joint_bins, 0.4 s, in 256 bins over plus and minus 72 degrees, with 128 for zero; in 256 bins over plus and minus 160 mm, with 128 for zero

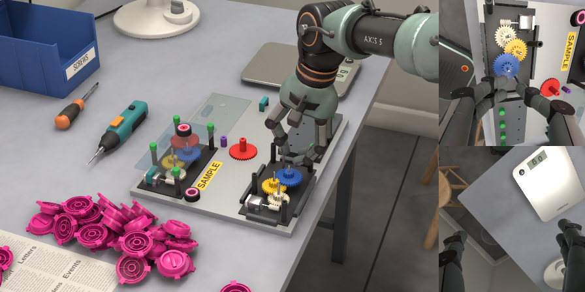R joints 57 -20 19 -11 -77 -70, 621 -18 217, 0 0 -100, 0 100 0, 126, tips 0 -75 146, 12 74 147, -12 74 147. L joints -31 20 106 10 -64 -142, 279 352 70, 18 10 -98, 85 49 20, 11, tips 0 14 145, 12 -14 146, -12 -14 147. Torso joints 890. Base. Camera -415 923 735, 69 -43 -59, -55 -83 -4

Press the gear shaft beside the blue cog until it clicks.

130 128 124 129 130 129 255 128 128 128 128 128 128 128 128 128 129 128 125 128 129 127 25 128 129 128 128 128 128 128 128 128 128 128 128 128
